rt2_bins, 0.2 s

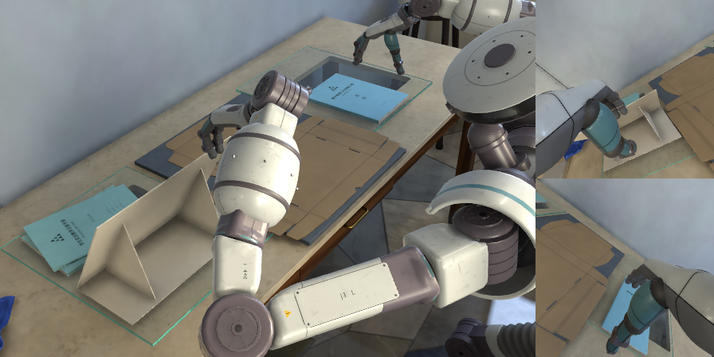R 646 -505 231, 0 0 -100, 100 0 0, 119, tips 21 -14 152, 30 130 154, 6 130 155. L 655 224 318, 17 -1 -99, -99 2 -17, 61, tips 21 -17 153, 30 -98 155, 6 -98 155. Base. Camera -88 1137 1102, 47 -66 -59, -83 -55 -4

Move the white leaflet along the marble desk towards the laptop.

0 128 128 128 128 128 128 0 128 128 128 128 128 128 128 128 128 145 152 135 128 109 125 162 128 123 128 128 134 128 128 134 128 128 128 128
